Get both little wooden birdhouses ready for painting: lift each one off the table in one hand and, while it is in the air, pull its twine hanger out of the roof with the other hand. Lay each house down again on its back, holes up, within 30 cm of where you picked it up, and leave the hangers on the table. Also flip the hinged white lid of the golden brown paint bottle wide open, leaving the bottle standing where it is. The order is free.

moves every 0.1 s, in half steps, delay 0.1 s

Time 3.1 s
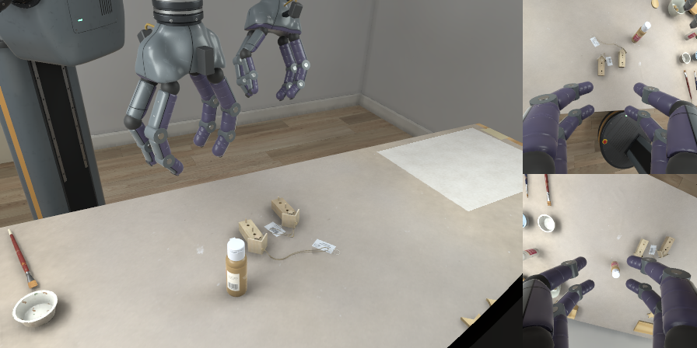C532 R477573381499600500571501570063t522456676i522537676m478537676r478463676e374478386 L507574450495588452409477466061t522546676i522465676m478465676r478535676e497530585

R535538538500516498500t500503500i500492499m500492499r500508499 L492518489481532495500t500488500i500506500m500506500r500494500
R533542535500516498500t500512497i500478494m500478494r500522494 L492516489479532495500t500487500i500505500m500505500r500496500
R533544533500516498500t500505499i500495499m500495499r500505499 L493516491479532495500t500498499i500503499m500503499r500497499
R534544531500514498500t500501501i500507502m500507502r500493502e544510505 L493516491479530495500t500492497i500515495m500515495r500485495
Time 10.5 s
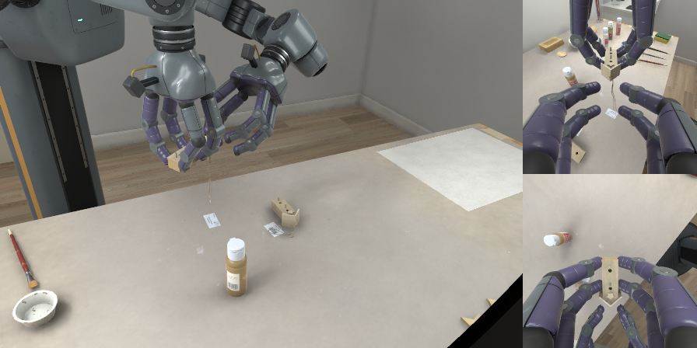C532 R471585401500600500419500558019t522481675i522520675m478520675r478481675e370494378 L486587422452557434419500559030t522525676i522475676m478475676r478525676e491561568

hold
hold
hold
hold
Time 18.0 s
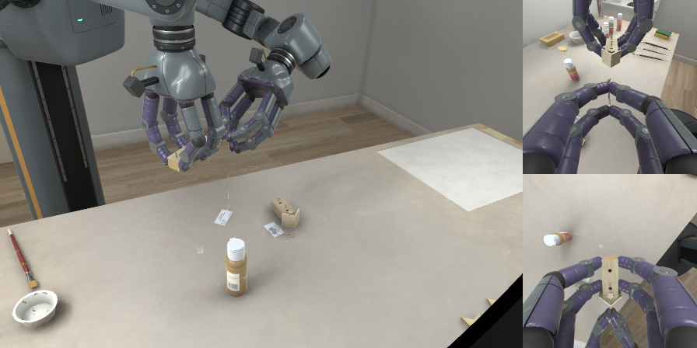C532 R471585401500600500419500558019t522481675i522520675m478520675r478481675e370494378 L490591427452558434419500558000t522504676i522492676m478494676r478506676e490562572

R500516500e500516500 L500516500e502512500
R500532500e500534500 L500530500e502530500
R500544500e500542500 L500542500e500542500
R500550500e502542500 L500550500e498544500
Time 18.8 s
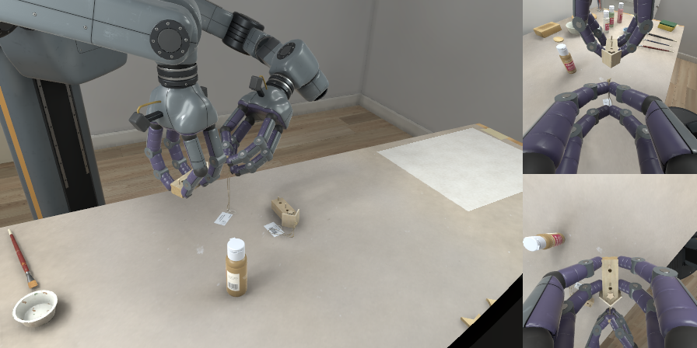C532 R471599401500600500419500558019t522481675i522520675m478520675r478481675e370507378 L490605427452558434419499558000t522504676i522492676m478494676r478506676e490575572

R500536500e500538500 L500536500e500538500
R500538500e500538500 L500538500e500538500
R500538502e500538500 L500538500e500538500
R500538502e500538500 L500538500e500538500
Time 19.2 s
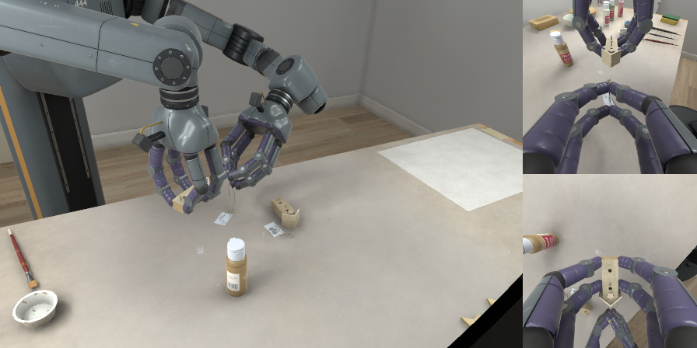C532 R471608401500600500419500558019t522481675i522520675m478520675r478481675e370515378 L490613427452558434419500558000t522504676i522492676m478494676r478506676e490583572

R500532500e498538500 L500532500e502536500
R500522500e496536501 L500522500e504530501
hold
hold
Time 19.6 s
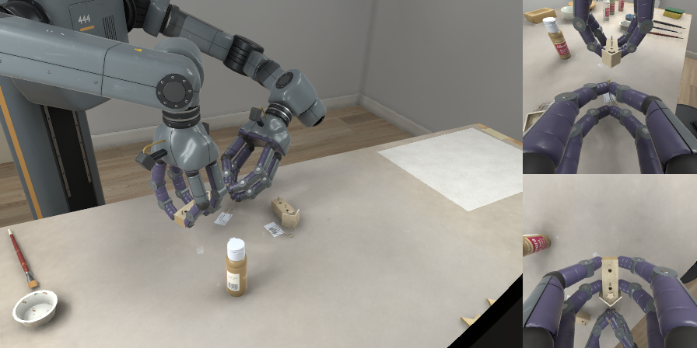C532 R471615401500600500419500558019t522481675i522520675m478520675r478481675e370524378 L490620427452558434418499558000t522504676i522492676m478494676r478506676e490591572

hold
R498502500
L500502500
R496506497
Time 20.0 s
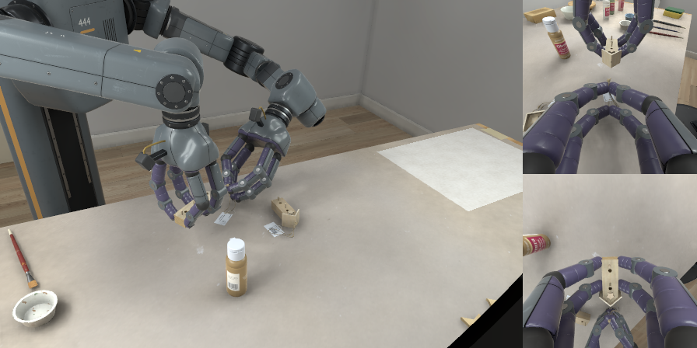C532 R471615401500600500419500558019t522481675i522520675m478520675r478481675e370524378 L490620427452558434419500558000t522504676i522492676m478494676r478506676e490591572

R481522491 L500504500
R466536485 L500508500
R464542482 L498508500
R472540486 L498508500498502500500
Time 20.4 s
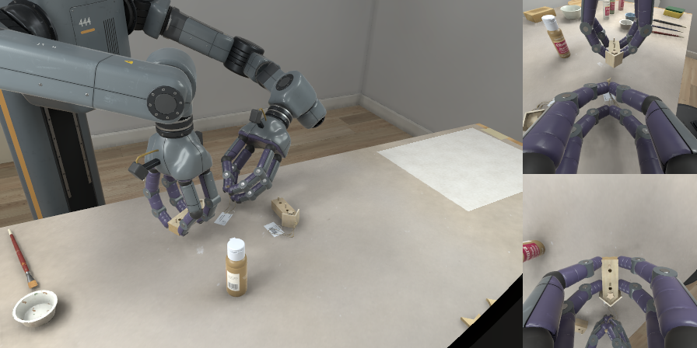C532 R467619399500600500419500558019t522481675i522520675m478520675r478481675e366528377 L490621427452558434419499558000t522504676i522492676m478494676r478506676e490592572

R487532494 L500508500
R496526499498500502500t500520491i500469485m500470485r500529486 L502506500500500500500t500470481i500543471m500542472r500458471
Rt500506498i500490497m500490497r500509497 L502504500t500482488i500529482m500528482r500472482
R500504500t500499500i500501500m500501500r500499500 Lt500505497i500503495m500501495r500499495
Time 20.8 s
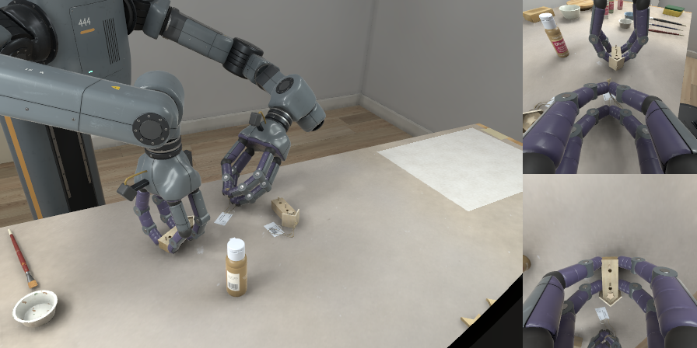C532 R463627397500600500419500558020t522481675i522520675m478520675r478481675e363531376 L490623427452557434419500559000t522504676i522492677m478494676r478506676e490593572

Rt500498500i500502500m500502500r500498500 Lt500518499i500485499m500484499r500517499
Rt500497500i500503500m500503500r500498500 Lt500520501i500481501m500483501r500518501
Rt500496500i500504500m500504500r500497500 Lt500516501i500482502
Rt500489500i500511500m500511500r500489500 Lt500505501i500493501
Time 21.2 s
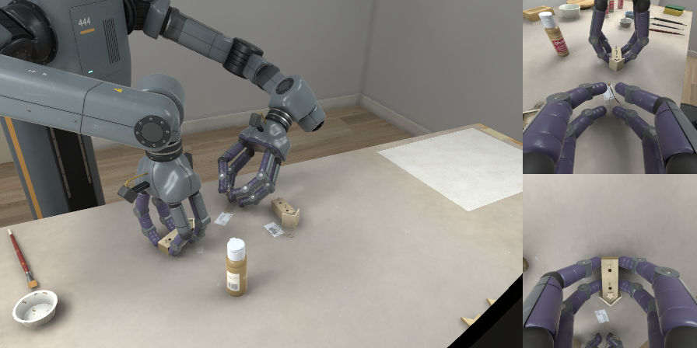C532 R463627397500600499419500558026t522478676i522523676m478523675r478478675e364531376 L490623427452557434419500559020t522521675i522482675m478482675r478518675e490593572

Ri500509500 Li500499500
Lt500498500
hold
Ri500501500 Lt500499500
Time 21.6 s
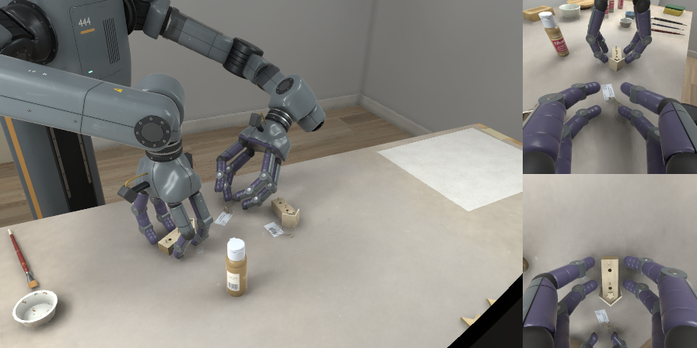C532 R463627397500600499419500558046t522467676i522532676m478533675r478468675e364531376 L490623427452557434419500559031t522525676i522475676m478476676r478524676e490593572

hold
hold
hold
hold
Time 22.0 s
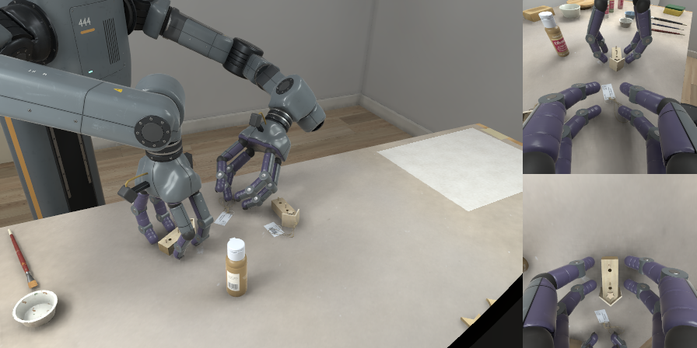C532 R463627397500600499419500558047t522467676i522533676m478533675r478467675e364531376 L490623427452557434419500559030t522524676i522475676m478476676r478524676e490593572

hold
R500470500 L505478509
R504440503502498500500 L510454516
R522428514502486500500 L513442520
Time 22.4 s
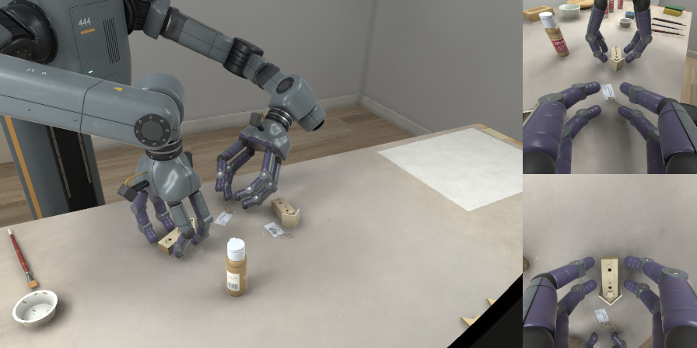C532 R463623397500600500419500558047t522467676i522533676m478533675r478467675e362530376 L491620428452557433419500558030t522524676i522475676m478476676r478524676e491591573

R545434523500474500500e541460510 L515442521500498500500
R570462533500460500500e575454515 L525446520
R587492542500450500500e598456521 L533450521500496500500
R596504545500446500500e608468525 L551454524500492500500
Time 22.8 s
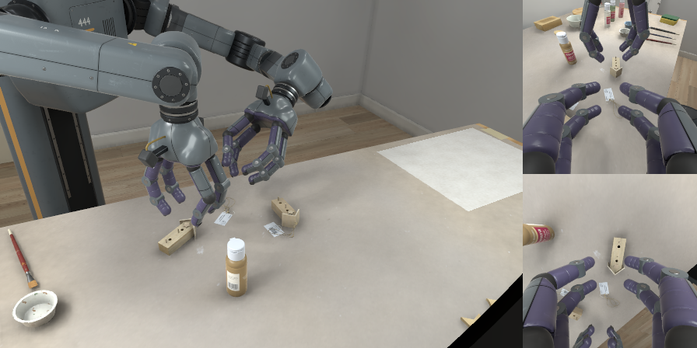C532 R472612402500600500409500542047t522467676i522533676m478533675r478467675e372523379 L494609432453557433418500557030t522524676i522475676m478476676r478524676e492587576

R596504547500444498500 L569458527500488500500
R594504549500444498500 L579460526500486500500
R594504547500444498500 L581464527500486500500
R594504545501446496500 L581464525500484500500
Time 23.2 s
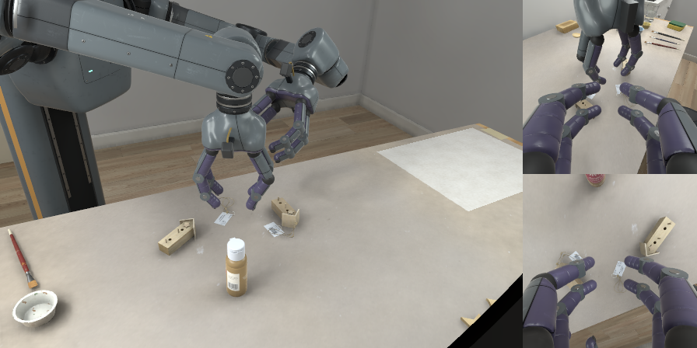C532 R493612412499600500400499500047t522467676i522533676m478533675r478467675e396517386 L509599438459558429413500550030t522524676i522475676m478476676r478524676e493582580

R587504542501450496500 L581464525500484500500
R568504533501460496500 L577466524500486500500
R549502524500472498500 L571466523500486500500
R525500510500486498500 L556474517500488500500
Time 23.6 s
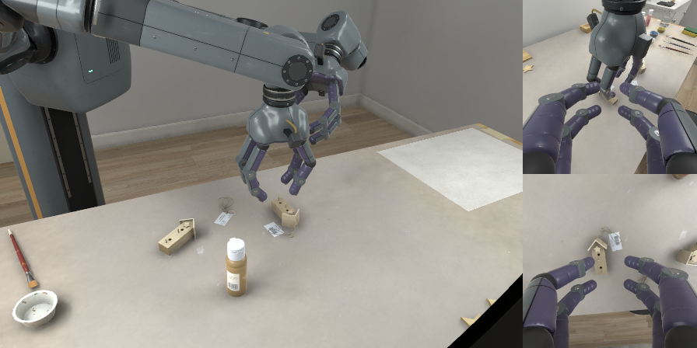C532 R512613422499600500407499464047t522467676i522533676m478533675r478467675e414519394 L527591443467557425408500540030t522524676i522475676m478476676r478524676e494578581

R506500503e501508496 L539482512500492498500
L517490505500496498500
R498500498500500498500
L500502500
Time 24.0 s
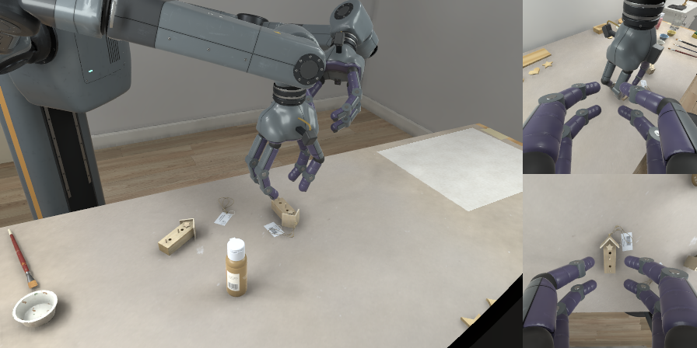C532 R515613423500600500409500458047t522467676i522533676m478533675r478467675e416520395 L536587446472557423406500534030t522524676i522475676m478476676r478524676e495575581

hold
R500504500
R502520498500502500500
R503538496500504500500
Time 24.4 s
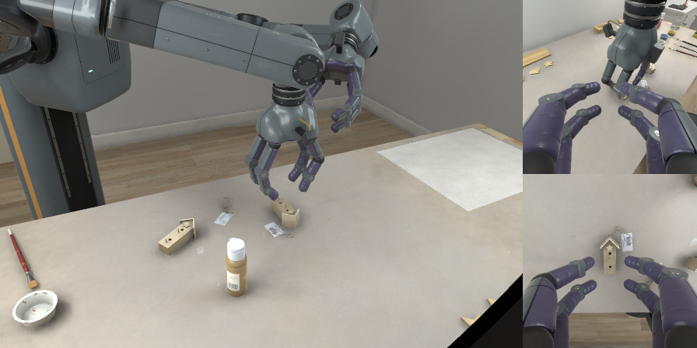C532 R515614423500600500409500458047t522467676i522533676m478533675r478467675e416520395 L536587446472557423406500534030t522524676i522475676m478476676r478524676e495575581

R503546496
R502544498t500503500i500496500m500497500r500503500
R500538500498500500500t500504500m500496500r500504500
R498532500t500504500i500496500m500496500
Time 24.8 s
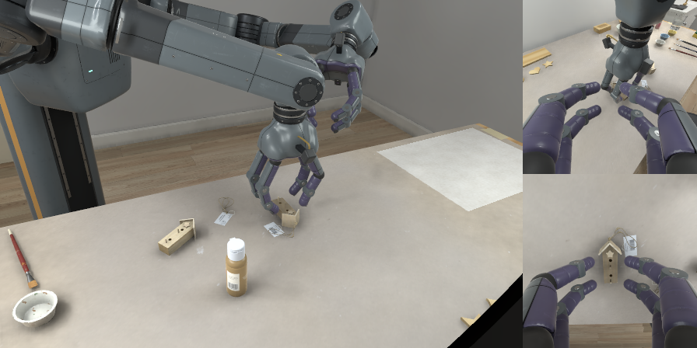C532 R516623422500600500409500459045t522468676i522532676m478533675r478467675e419523395 L536587446472558423406500534030t522524676i522475676m478476676r478524676e495575581

R500518500t500499500i500499500m500500501r500500501
Rt500506499i500491498m500491498r500509498
Rt500502500i500499500m500498500r500502500
Rt500506499i500492498m500491498r500509498
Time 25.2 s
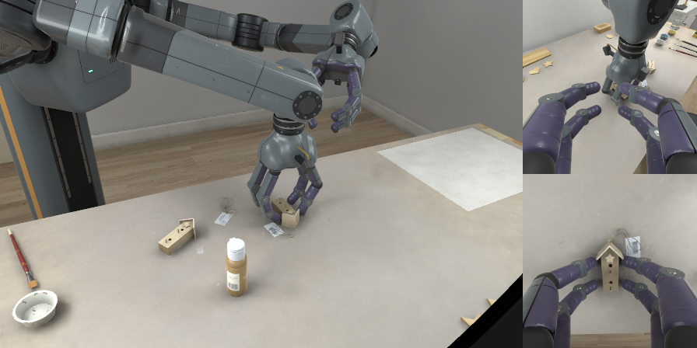C532 R516627422500600500409500459037t522471675i522527675m478529676r478472675e420525395 L536587446472558423406500534030t522524676i522475676m478476676r478524676e495575581

Rt500499501i500503501m500502501r500498501
Rt500498501
R500500502502502500500t500502501i500499501m500499501r500501501 L498498500
Rt500511501i500490501m500490501r500510501
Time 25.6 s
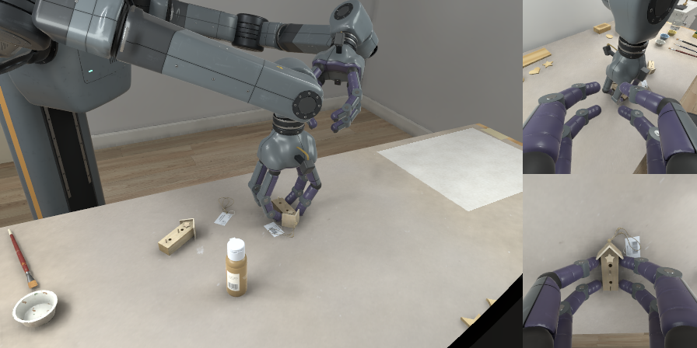C532 R516627422500600500409500459033t522473676i522526675m478526675r478474675e420525395 L536587446472557423406500534030t522524676i522475676m478476676r478524676e495575581

Rt500507498i500490497m500490497r500510497
Rt500501500i500499500m500498500r500502500
Rt500512495i500485494m500485494r500515494
Rt500524490i500470487m500470486r500531486
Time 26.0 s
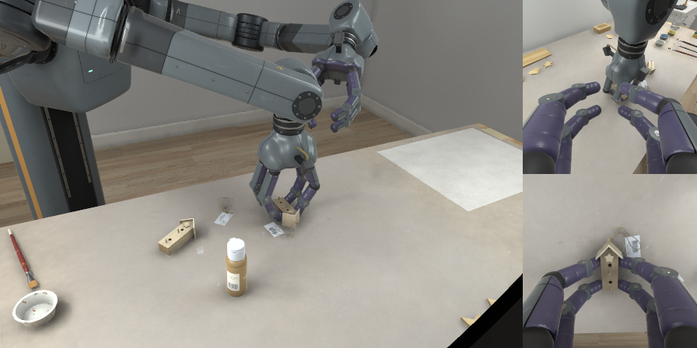C532 R516627423500600500408500460024t522478676i522521675m478521676r478479676e420525395 L536587446472557423406500534030t522524676i522475676m478476676r478524676e495575581

R498494500t500532484i500457477m500457476r500543476
R498476500500498500500
R500456500500494500500i500458477
R500446498500480500500r500541478e486490496
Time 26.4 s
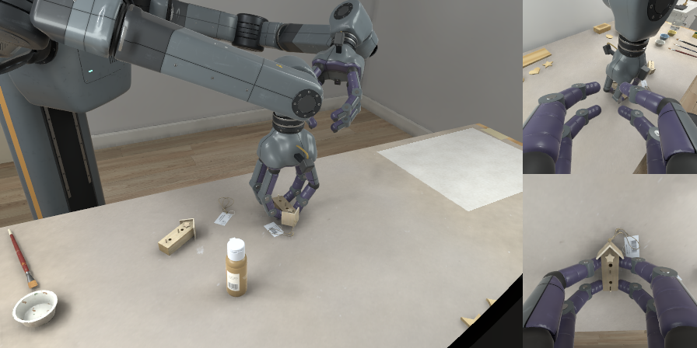C532 R516625422500600500408500460019t522482675i522520675m478520675r478481675e419524395 L536587446472557423406500534030t522524676i522475676m478476676r478524676e495575581

R503448496500464500500
R503452492500454500500
R503452492500448500500
R503452494500446500500
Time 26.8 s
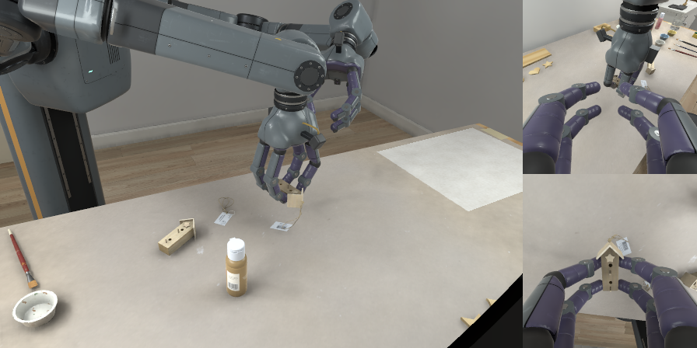C532 R516614422500600500421500438019t522482675i522520675m478520675r478481675e416522394 L536587446472557423406500534030t522524676i522475676m478476676r478524676e495575581

R503454494500446500500
R503456492500446500500
R503456492500446500500e494500497
R503458492500446500500e497504495
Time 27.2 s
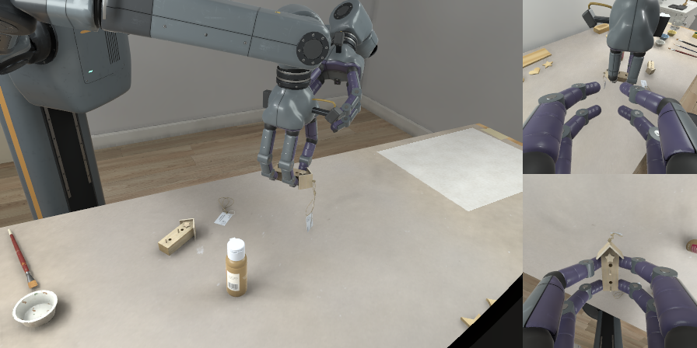C532 R517603420500600501453501411019t522482675i522520675m478520675r478481675e415520394 L536587446472557423406500534030t522524676i522475676m478476676r478524676e495575581

R503462490500446500500
R504468488500446500500
R504472486500446500500
R506478487500446500500
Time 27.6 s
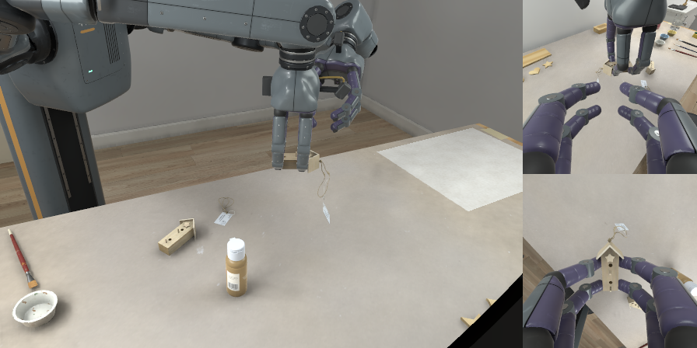C532 R517595418500600501494501400019t522482675i522520675m478520675r478481675e414520394 L536587446472557423406500534030t522524676i522475676m478476676r478524676e495575581

R508482485498446500500
R507486483498446500500
R506486485500446500500e503510496
R507486483500446500500e505512497
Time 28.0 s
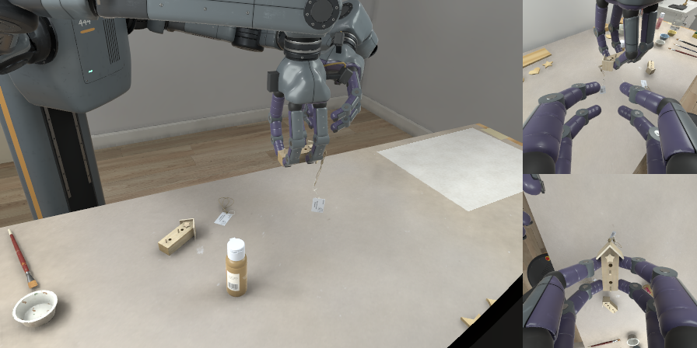C532 R519591415500600500536500407019t522482675i522520675m478520675r478481675e415520394 L536587446472557423406500534030t522524676i522475676m478476676r478524676e495575581

R507488483500446500500e504506501
R507486483500446500500e504506501
R506486485498446500500 L498498498
R506488485498448500500 L493500481
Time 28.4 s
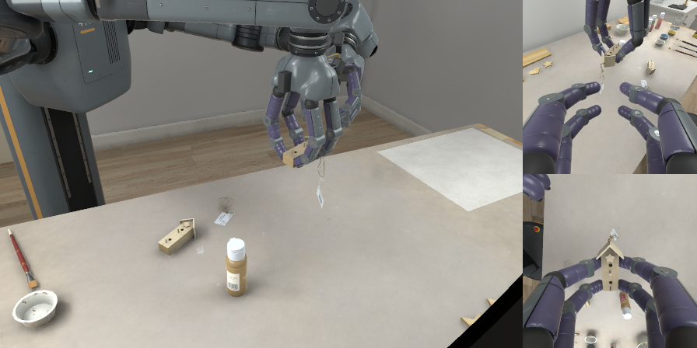C532 R521588411500600501571500430019t522482675i522520675m478520675r478481675e416522394 L536587446472558423406500534030t522524676i522475676m478476676r478524676e495575581

R506488485500450500500 L487500464
R506490487500460500500 L485500453
R503494492500474500500 L483500451
R501496496500488500500 L484500457
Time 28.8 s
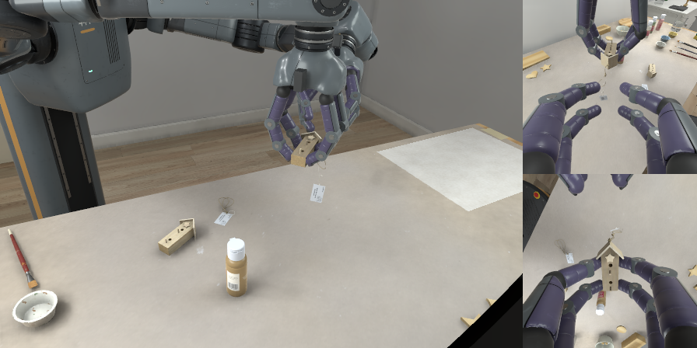C532 R522585407500600500592500460019t522482675i522520675m478520675r478481675e417522394 L534587439472557423406500534030t522524676i522475676m478476676r478524676e496575576

R500498500500496500500 L487500468
L493500483
hold
hold
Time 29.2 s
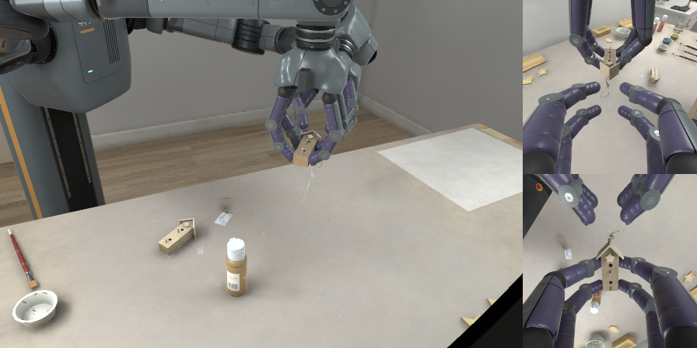C532 R522585407500600501594500465019t522482675i522520675m478520675r478481675e417522394 L531587432472558423406500534030t522524676i522475676m478476676r478524676e496575571

hold
hold
hold
L500498500
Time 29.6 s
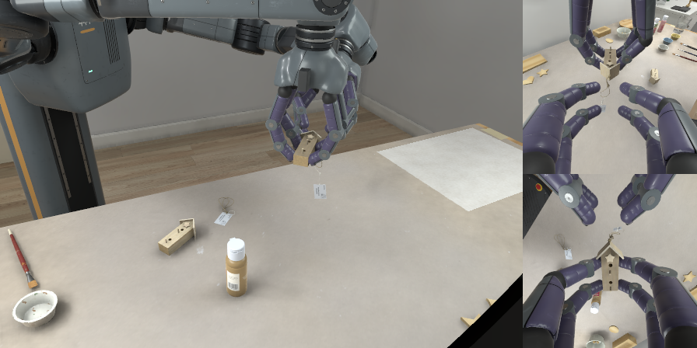C532 R522585407500600500594500465019t522482675i522520675m478520675r478481675e417522394 L531587432472558423406500534030t522524676i522475676m478476676r478524676e496575571

hold
hold
hold
hold
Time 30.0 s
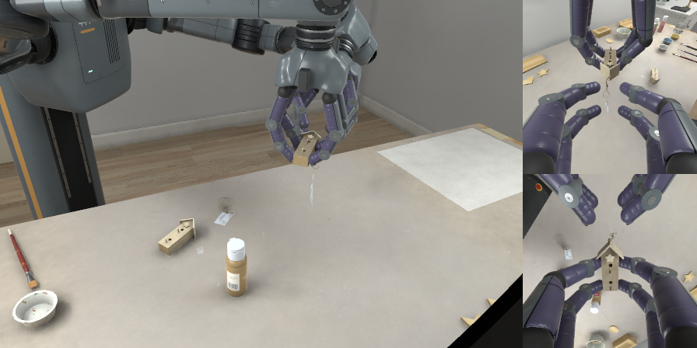C532 R522585407500600500594500465019t522482675i522520675m478520675r478481675e417522394 L531587432472557423406500534030t522524676i522475676m478476676r478524676e496574571

hold
hold
hold
hold
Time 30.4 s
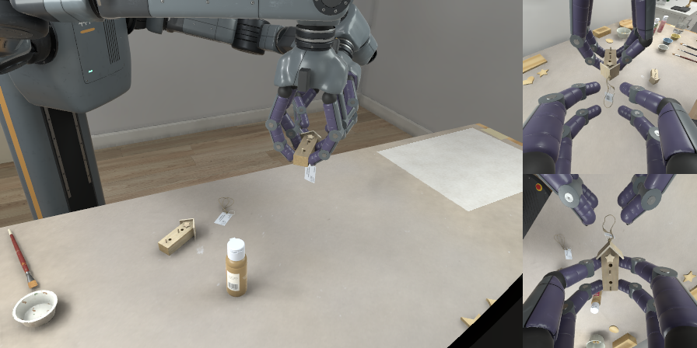C532 R522585407500600500594500465019t522482675i522520675m478520675r478481675e417522394 L531587432472557423406500534030t522524676i522475676m478476676r478524676e496574571

hold
hold
hold
hold
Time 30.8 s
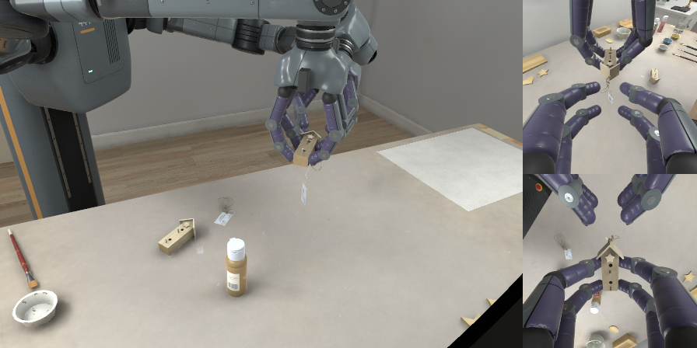C532 R522585407500600500594500465019t522482675i522520675m478520675r478481675e417522394 L531587432472557423406500534030t522524676i522475676m478476676r478524676e496574571

hold
hold
hold
hold
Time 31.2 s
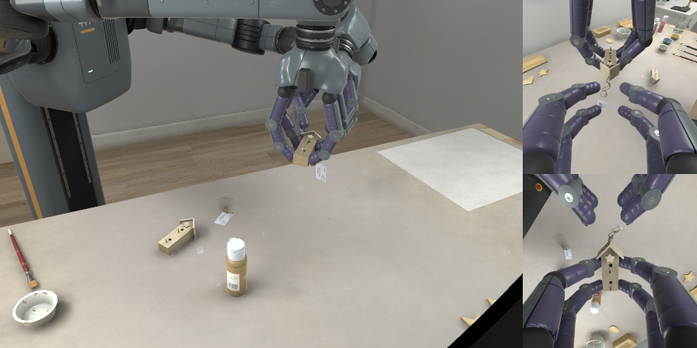C532 R522585407500600500594500465019t522482675i522520675m478520675r478481675e417522394 L531587432472557423406500534030t522524676i522475676m478476676r478524676e496575571

hold
hold
hold
hold
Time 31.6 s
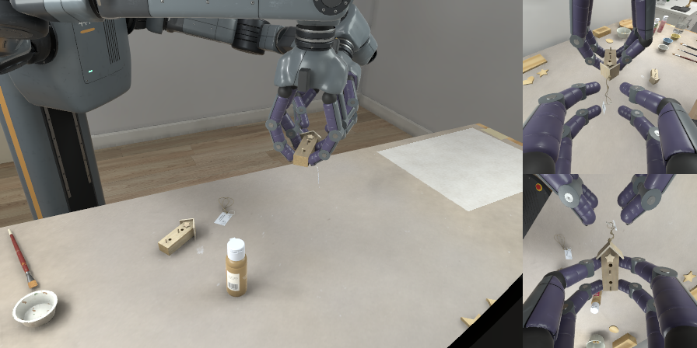C532 R522585407500600500594500465019t522482675i522520675m478520675r478481675e417522394 L531587432472557423406500534030t522524676i522475676m478476676r478524676e496575571

hold
hold
hold
hold
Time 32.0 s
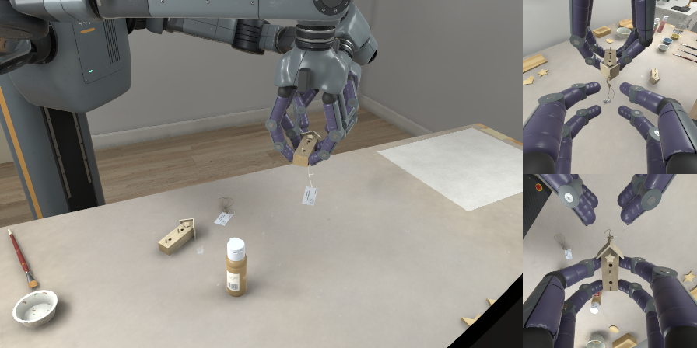C532 R522585407500600500594500465019t522482675i522520675m478520675r478481675e417522394 L531587432472557423406500534030t522524676i522475676m478476676r478524676e496574571

hold
hold
hold
hold
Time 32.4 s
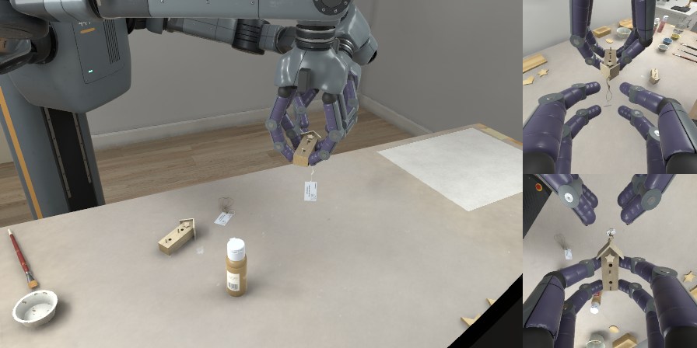C532 R522585407500600500594500465019t522482675i522520675m478520675r478481675e417522394 L531587432472557423406500534030t522524676i522475676m478476676r478524676e496574571

hold
hold
hold
hold
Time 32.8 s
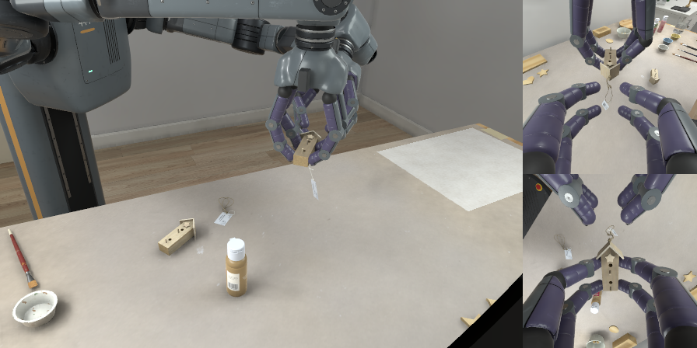C532 R522585407500600500594500465019t522482675i522520675m478520675r478481675e417522394 L531587432472557423406500534030t522524676i522475676m478476676r478524676e496574571

hold
hold
hold
hold
